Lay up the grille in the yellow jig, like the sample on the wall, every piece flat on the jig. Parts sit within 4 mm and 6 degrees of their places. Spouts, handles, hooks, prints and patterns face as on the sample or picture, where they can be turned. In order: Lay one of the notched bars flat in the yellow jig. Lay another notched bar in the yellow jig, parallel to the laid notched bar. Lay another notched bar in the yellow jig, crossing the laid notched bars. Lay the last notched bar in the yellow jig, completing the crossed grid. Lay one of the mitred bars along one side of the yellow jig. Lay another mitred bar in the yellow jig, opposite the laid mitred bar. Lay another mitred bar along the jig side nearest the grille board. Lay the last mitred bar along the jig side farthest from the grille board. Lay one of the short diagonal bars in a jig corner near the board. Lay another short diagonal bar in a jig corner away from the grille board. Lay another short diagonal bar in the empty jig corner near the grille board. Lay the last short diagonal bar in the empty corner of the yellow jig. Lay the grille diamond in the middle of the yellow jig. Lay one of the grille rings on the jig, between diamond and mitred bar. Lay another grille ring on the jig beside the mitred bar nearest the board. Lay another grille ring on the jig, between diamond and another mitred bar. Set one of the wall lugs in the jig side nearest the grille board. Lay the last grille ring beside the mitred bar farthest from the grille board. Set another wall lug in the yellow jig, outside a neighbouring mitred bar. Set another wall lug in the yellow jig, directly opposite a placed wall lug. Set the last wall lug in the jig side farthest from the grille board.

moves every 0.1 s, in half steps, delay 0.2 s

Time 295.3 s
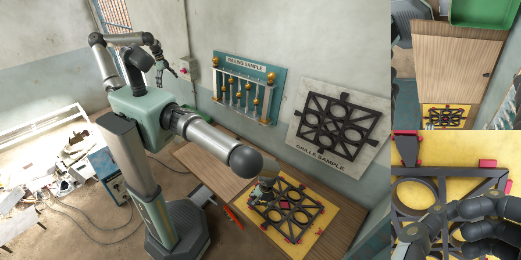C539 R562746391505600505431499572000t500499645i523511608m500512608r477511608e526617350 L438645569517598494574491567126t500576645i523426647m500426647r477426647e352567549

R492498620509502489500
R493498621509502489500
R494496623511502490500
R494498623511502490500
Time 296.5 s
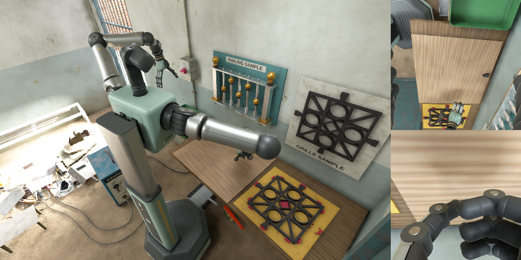C539 R561746472528592525433500574000t500500645i523511608m500511608r477511608e555639389 L438645569517598494574491567126t500576645i523426647m500426647r477426647e352567549

R494496619509502489500
R494498623509502489500
R495502622509502489500
R495504617509502489500
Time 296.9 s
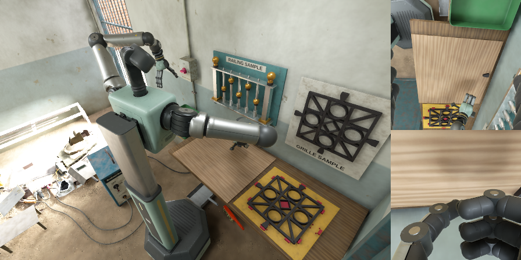C539 R560746499536588531434501575000t500500645i523511608m500511608r477511608e559646412 L438645569517598494574491567126t500576645i523426647m500426647r477426647e352567549

R494508612509500489500e481524599
R495512598509500489500e476522591
R497518576505502492500
R496522552504502493500
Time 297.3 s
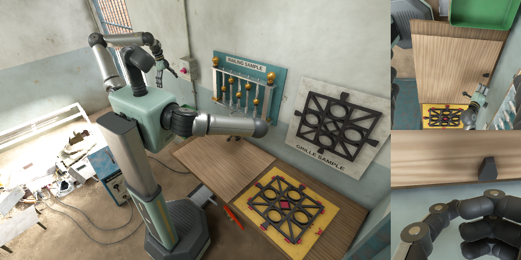C539 R559747525543583536435501576000t500500645i523511608m500511608r477511608e556653434 L438645569518598494574491567126t500576645i523426647m500426647r477426647e352567549

R498522529
R499520509
R501514498
hold
